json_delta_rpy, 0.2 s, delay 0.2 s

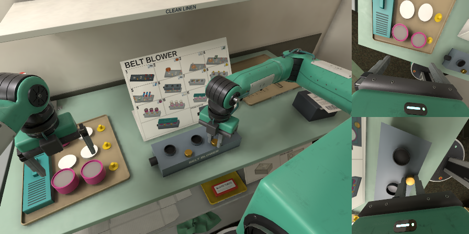R 407 -26 64, 0 1 -100, -93 -37 0, 23. L 491 389 187, 0 0 -100, 0 -100 0, 110. Base. Camera 96 294 610, 62 -35 -70, -52 -85 -4

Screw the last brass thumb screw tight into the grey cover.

{"right": {"position": {"x": 0.5, "y": 0.3, "z": -0.1}, "rotation": {"roll": 0.2, "pitch": -0.4, "yaw": 22.7}, "grip": 0.31}}
